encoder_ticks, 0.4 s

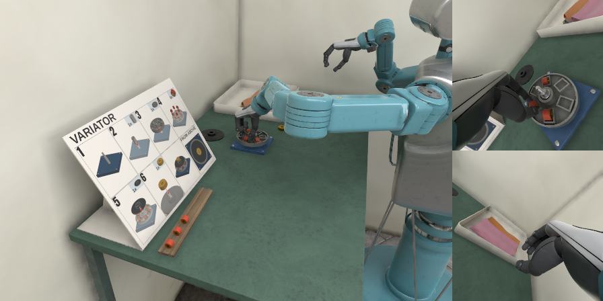R joints 72 30 -26 135 36 -112 41, 533 -170 204, 34 5 -94, 93 15 35, 24, tips 15 27 124, 21 66 125, 4 66 125. L joints 119 63 -110 112 60 -60 63, 587 309 47, 0 0 -100, -100 -8 0, 3, tips 16 -33 124, 17 -57 126, 7 -45 63. Torso joints 162. Base. Camera -22 1084 565, 58 -64 -50, -74 -67 0
2863,2390,1755,3589,2453,777,2520,24,15,27,124,21,66,125,4,66,125,3407,2769,796,3320,2727,1364,2770,3,16,-33,124,17,-57,126,7,-45,63,162,0,0,2048

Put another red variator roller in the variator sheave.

2864,2390,1755,3589,2453,777,2520,24,15,27,124,21,66,125,4,65,125,3407,2769,796,3320,2727,1364,2770,3,16,-32,124,17,-58,126,7,-45,63,162,0,0,2048
